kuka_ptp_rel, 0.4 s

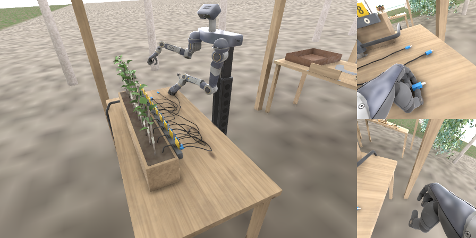R joints 97 63 -64 84 76 -73 1, 423 -544 220, 10 28 -96, 94 -35 0, 16, tips 17 25 106, 17 69 107, 7 44 74, -10 40 66, -21 39 60. L joints -61 16 -9 75 -31 -63 89, 341 -215 -4, 3 -39 -92, -100 -8 0, 6, tips 18 -31 107, 18 -60 108, 7 -44 74, -9 -40 66, -21 -39 60. Torso joints 687. Base. Camera 946 1468 854, -31 -78 -55, -92 39 -5

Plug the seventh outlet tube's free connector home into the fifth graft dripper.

R: PTP_REL {A1 0.07, A2 -0.03, A3 0.00, A4 0.10, A5 -0.01, A6 -0.01, A7 0.02}
L: PTP_REL {A1 -0.33, A2 0.60, A3 0.21, A4 2.74, A5 0.51, A6 -3.67, A7 -0.09}
L: GRIP(0.0)
L: SET_thumb({thumb_x 0.7, thumb_y -7.2, thumb_z -4.3})
L: SET_index({index_x 1.4, index_y 6.2, index_z -4.6})
L: SET_middle({middle_x 0.0, middle_y -0.7, middle_z -2.3})
L: SET_ring({ring_x 0.1, ring_y -0.7, ring_z -2.4})
L: SET_little({little_x 0.3, little_y 0.0, little_z -3.1})
